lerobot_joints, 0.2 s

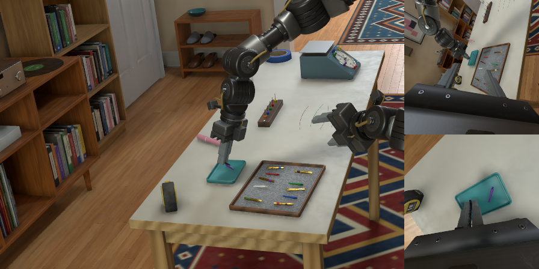R joints 63 41 -86 44 -50 -12 -28, 631 -523 54, 27 -13 -95, -86 -47 -17, 4. L joints 33 -3 -40 77 -52 -17 137, 500 -199 211, 11 -93 -36, -41 28 -87, 60. Torso joints 861. Camera 1341 1045 878, -36 -85 -40, -89 43 -12
{"right_j1.pos": 62.6, "right_j2.pos": 40.8, "right_j3.pos": -86.1, "right_j4.pos": 44.4, "right_j5.pos": -49.8, "right_j6.pos": -12.3, "right_j7.pos": -27.7, "right_grip.pos": 4, "left_j1.pos": 33.3, "left_j2.pos": -3.5, "left_j3.pos": -40.2, "left_j4.pos": 76.7, "left_j5.pos": -52.3, "left_j6.pos": -16.6, "left_j7.pos": 136.7, "left_grip.pos": 54, "t1.pos": 860.8}

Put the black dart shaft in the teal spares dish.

{"right_j1.pos": 61.0, "right_j2.pos": 37.4, "right_j3.pos": -87.2, "right_j4.pos": 37.1, "right_j5.pos": -46.6, "right_j6.pos": -9.8, "right_j7.pos": -30.7, "right_grip.pos": 0, "left_j1.pos": 33.2, "left_j2.pos": -3.5, "left_j3.pos": -40.2, "left_j4.pos": 76.8, "left_j5.pos": -52.3, "left_j6.pos": -16.6, "left_j7.pos": 136.7, "left_grip.pos": 54, "t1.pos": 860.9}
